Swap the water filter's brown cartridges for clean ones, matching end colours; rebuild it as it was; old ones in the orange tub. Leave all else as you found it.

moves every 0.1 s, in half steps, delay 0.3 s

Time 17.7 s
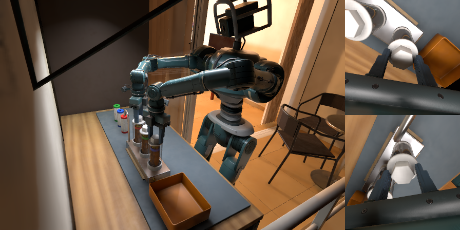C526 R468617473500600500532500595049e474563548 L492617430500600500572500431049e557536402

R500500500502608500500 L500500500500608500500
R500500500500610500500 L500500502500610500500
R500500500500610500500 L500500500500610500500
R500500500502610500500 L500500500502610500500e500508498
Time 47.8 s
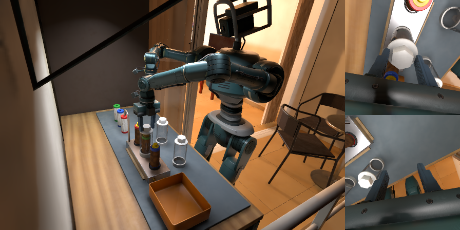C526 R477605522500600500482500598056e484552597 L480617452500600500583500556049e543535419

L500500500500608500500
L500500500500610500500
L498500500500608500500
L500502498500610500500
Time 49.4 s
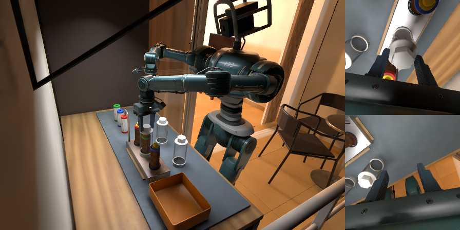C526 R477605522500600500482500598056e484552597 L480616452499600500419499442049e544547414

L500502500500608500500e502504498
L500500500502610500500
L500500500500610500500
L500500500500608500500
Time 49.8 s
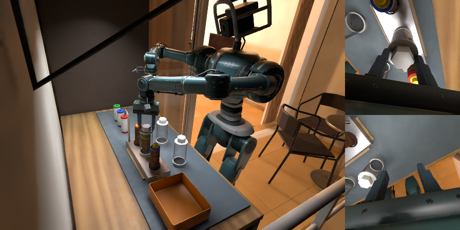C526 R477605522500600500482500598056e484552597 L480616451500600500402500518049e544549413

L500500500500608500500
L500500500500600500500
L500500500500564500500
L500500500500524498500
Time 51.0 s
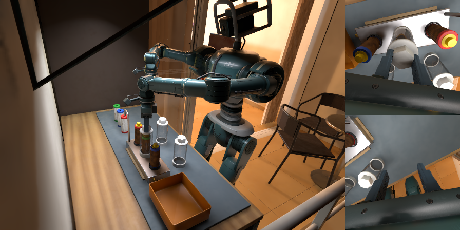C526 R477605522500600500482500598056e484552597 L480616451500600500491500600036e544551413

L500500500500392500500
L500500500498390500500
L500500500498390500500
L500500500498390500500
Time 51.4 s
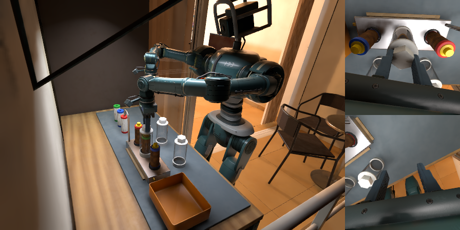C526 R477605522500600500482500598056e484552597 L480616452500600500451500587035e544549413

L500500500498390500500
L500500500498390500500
L500500500498390500500
L502500500498388500500
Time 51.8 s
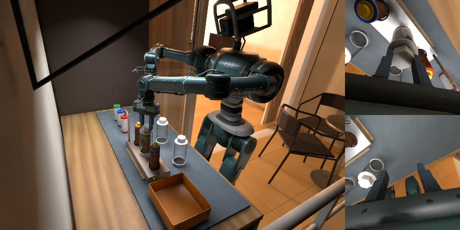C526 R477605522500600500482500598056e484552597 L480616452500600501406500533035e544549413

L502500500498390498500
L502500500498388498500e499484506
L502500500498388498500
L502500500498388498500
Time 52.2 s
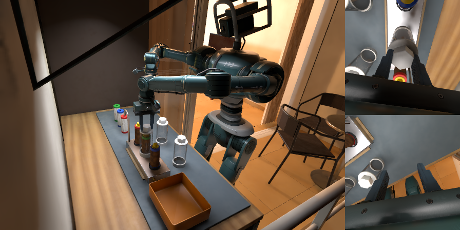C526 R477605522500600500482500598056e484552597 L480616452499600501411500455035e544547414

L502500500500390498500
L502500500500390498500
L502500500500390498500
L502500500500388498500e496482511
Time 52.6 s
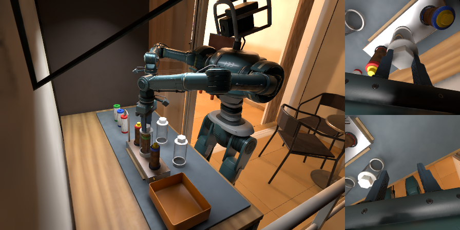C526 R477605522500600500482500598056e484552597 L480616452499600500473500404035e544545414

L502500500500388498500
L502500500500388498500
L502500500500390498500
L502500502500390498500
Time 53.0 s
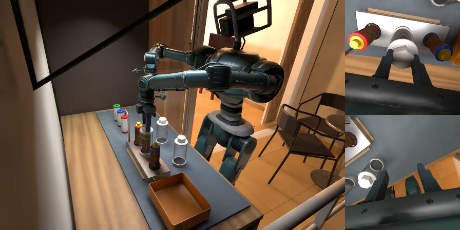C526 R477605522500600500482500598056e484552597 L480616451499600500551501414035e543542415

L502500502500390498500
L500500502500388500500
L500500500500388500500
L500500500500396500500
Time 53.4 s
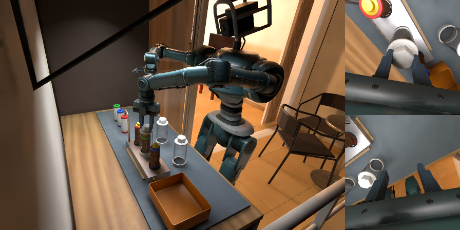C526 R477605522500600500482500598056e484552597 L480616451499600500598501478035e543539417

L500500500500436500500
L500500500500476500500
hold
hold
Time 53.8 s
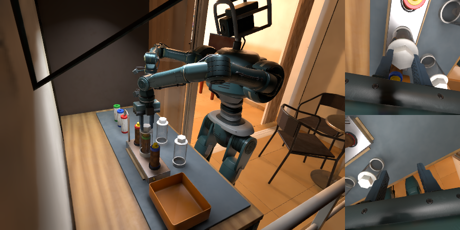C526 R477605522500600500482500598056e484552597 L480616451500600500584500555035e543536419

L500500500500500500514
hold
hold
hold
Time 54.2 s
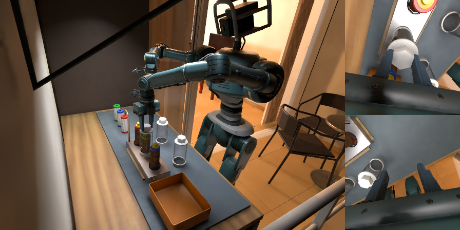C526 R477605522500600500482500598056e484552597 L480616451500600500577500564036e543535419

L500500500500524500500
L500500500500566500500
L500500500502598500500
L500500500502608500500e499512494
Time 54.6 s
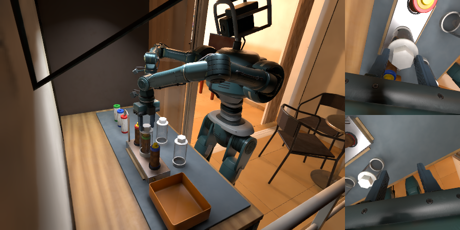C526 R477605522500600500482500598056e484552597 L480616451500600500581501558049e543536419

L500500500500610500500
L500500500500608500500
L500502500500610500500
L500500500500610500500
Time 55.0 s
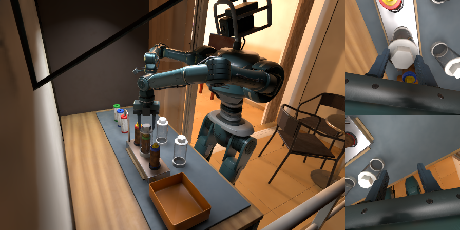C526 R477605522500600500482500598056e484552597 L480616451500600500600500498049e543538418

L500500500500610500500
L500500500500608500500
L500500500500606500500
L500502500500608500500
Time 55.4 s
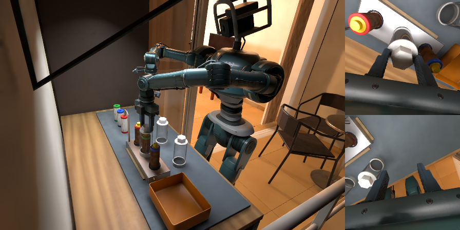C526 R477605522500600500482500598056e484552597 L480616452500600500559500419049e543542416

L500500500500610500500
L500500500500610500500
L500500500502608500500
L500500500502608500500e500506498
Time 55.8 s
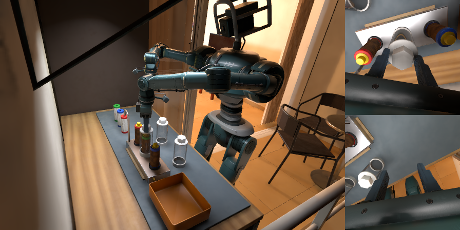C526 R477605522500600500482500598056e484552597 L480616451500600500493500400049e543544415

L500500500500608500500
L500500500500610500500
L500500500500610500500
L500500500500610500500
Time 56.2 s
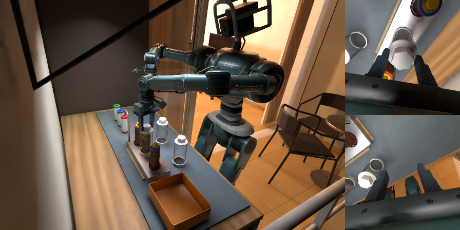C526 R477605522500600500482500598056e484552597 L480616451500600500423500436049e544546414

L500500500500610500500
L500500500500610500500
L500500500500608500500
L500500500500608500500
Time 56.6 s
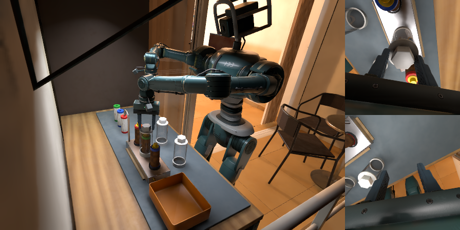C526 R477605522500600500482500598056e484552597 L480616451500600500402500522049e544549413

L500500500500608498500
L500500500500608498500e498502502
L500500500500586500500
L500500500500542500500
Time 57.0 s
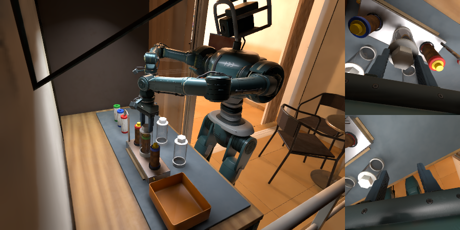C526 R477605522500600500482500598056e484552597 L480616451500600500447500585049e544551413

R500500500 L500500500500510500500
hold
L500500500500500500460
L500500500500500500460
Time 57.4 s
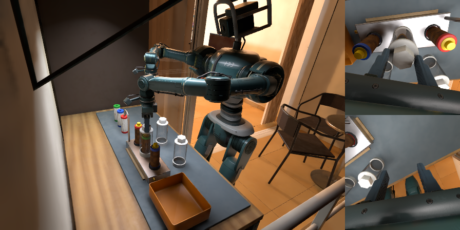C526 R477605522500600500482500598056e484552597 L480616451500600500483500599049e544551413

L500500500500500500460
L500500500500500500460
hold
hold
L500500500500476500500
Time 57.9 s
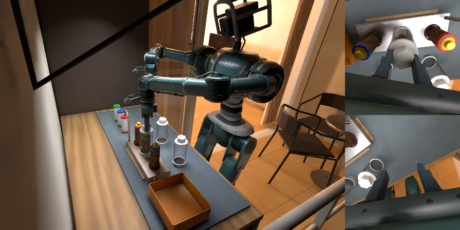C526 R477605522500600500482500598056e484552597 L480616451500600500484500599036e544551413

L500500500500432500500
L500500500500402500500
L500500500500392500500
L500500500500392500500e500488502
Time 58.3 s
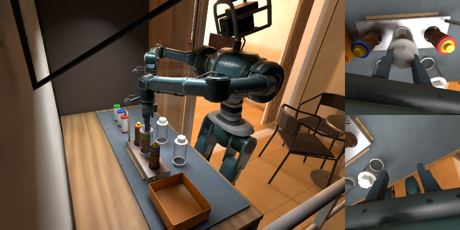C526 R477605522500600500482500598056e484552597 L480616451500600500462500592035e544550413

L500500500500392500500
L500500500500390500500
L500500500500390500500
L500500500498390500500
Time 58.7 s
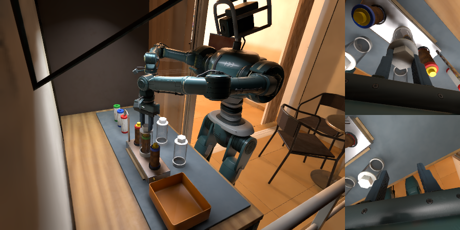C526 R477605522500600500482500598056e484552597 L480616452500600500412500547035e544549413

L500500500498390500500
L502500498498390500500
L502500500498390500500e499486504
L502500500498390500500
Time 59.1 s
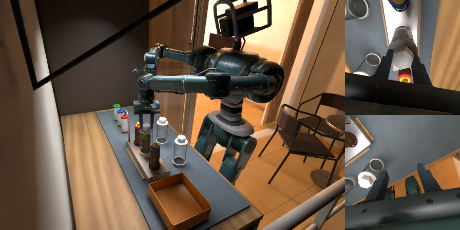C526 R477605522500600500482500598056e484552597 L480616452500600500405500469035e544548414

L502500500498390500500
L502500500498392500500
L502500500498390498500e497484509
L502500500498390498500
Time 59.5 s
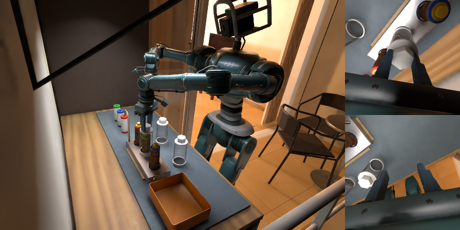C526 R477605522500600500482500598056e484552597 L480616452500600500457500410035e544545414

L502500500500392498500
L502500500500392498500
L502500500500390498500
L502500500500390498500
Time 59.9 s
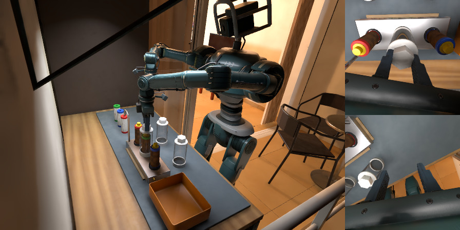C526 R477605522500600500482500598056e484552597 L480615451499600500535501406035e544543415

L502500500500390498500e496482513
L502500500500390498500
L500500500500390498500
L500500500500390498500
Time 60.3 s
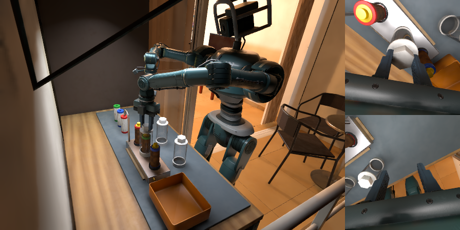C526 R477605522500600500482500598056e484552597 L480615451499600500592501461035e543540416

L500500500500390498500
L500500500500414498500
L500500500500460500500
hold
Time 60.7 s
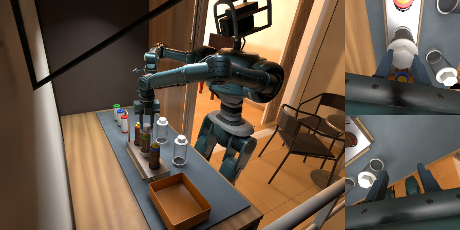C526 R477605522500600500482500598056e484552597 L480615451499600500592501540035e543536418

hold
L500500500500500500514
hold
hold
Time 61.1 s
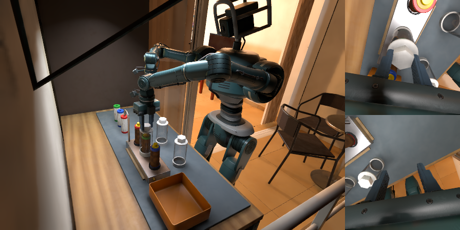C526 R477605522500600500482500598056e484552597 L480615451499600500577501563035e543535419

hold
L500500500500506500500
L500500500500542498500
L500500500500580498500
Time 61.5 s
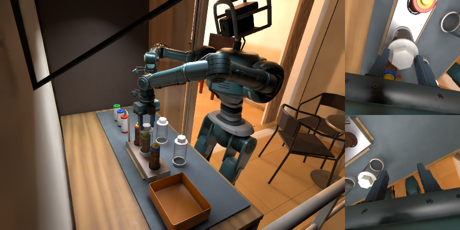C526 R477605522500600500482500598056e484552597 L480615451499600500577501564049e543535419

L500500500500600500500
L500500500502602500500
L500500500502604500500
L500502500500602500500
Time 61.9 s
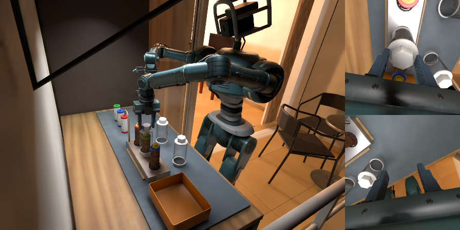C526 R477605522500600500482500598056e484552597 L480615452500600500596500529049e543536419

L500502500500602500500
L500500500500604500500
L500500500500604500500
L500500500500604500500e503504495
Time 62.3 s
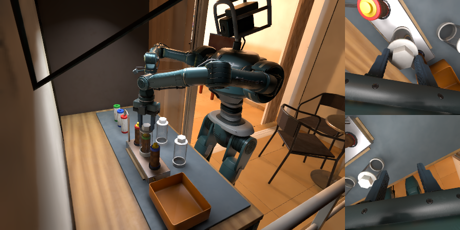C526 R477605522500600500482500598056e484552597 L480615452500600500585500447049e543541416

L500500500500604500500
L500500500500602500500
L500500500502604500500
L500500500502604500500
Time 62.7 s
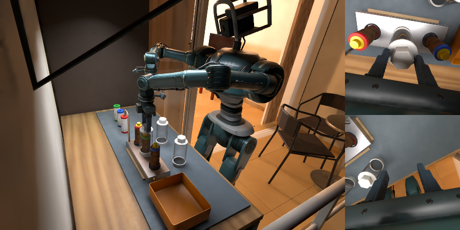C526 R477605522500600500482500598056e484552597 L480615451500600500534500406049e543542415

L500500500500604500500
L500500500500602500500
L500500500500602500500
L500500500500604500500
